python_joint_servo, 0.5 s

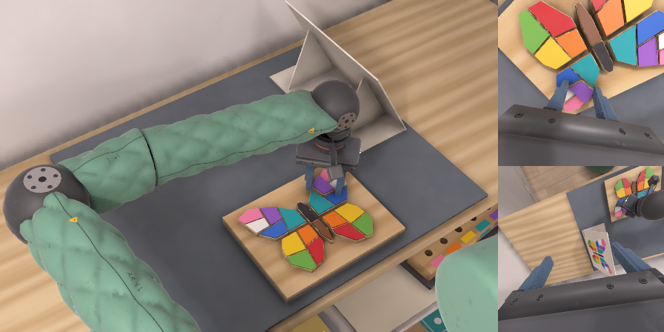R joints -19 131 33 106 129 -86 33, 666 -391 430, 0 0 -100, 0 100 0, 110. L joints 91 16 -96 107 -91 84 -128, 638 -140 51, 0 0 -100, 63 78 0, 45. Torso joints 559. Camera -71 392 1092, 59 -31 -75, -46 -89 0
right.servo_j([-0.326, 2.293, 0.569, 1.842, 2.253, -1.508, 0.576])
right.gripper.move(0.110)
left.servo_j([1.591, 0.287, -1.675, 1.874, -1.590, 1.471, -2.239])
left.gripper.move(0.045)
torso.move(0.559)

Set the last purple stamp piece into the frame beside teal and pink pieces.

left.servo_j([1.603, 0.289, -1.664, 1.877, -1.575, 1.482, -2.238])
left.gripper.move(0.060)
